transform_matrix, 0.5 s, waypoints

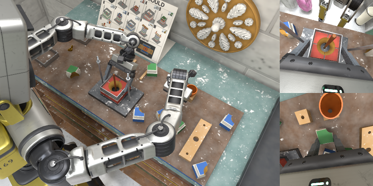R 596 -158 922, 15 5 -99, 29 -96 -1, 44. L 427 64 950, -62 -18 -76, -28 96 0, 104. Base. Camera 96 -516 1893, 34 42 -84, 78 -62 0
right matrix: 0.944 0.290 0.154 0.596 0.286 -0.957 0.053 -0.158 0.162 -0.006 -0.987 0.922; gripper: 0.044
left matrix: -0.733 -0.282 -0.619 0.427 -0.217 0.959 -0.180 0.064 0.644 0.002 -0.765 0.950; gripper: 0.104
base: 0.000 0.000 0.000

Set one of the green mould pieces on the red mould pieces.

right matrix: 0.944 0.291 0.154 0.515 0.286 -0.957 0.053 -0.137 0.163 -0.006 -0.987 1.005; gripper: 0.033
left matrix: -0.740 -0.284 -0.610 0.429 -0.224 0.959 -0.174 0.070 0.635 0.008 -0.773 1.069; gripper: 0.064
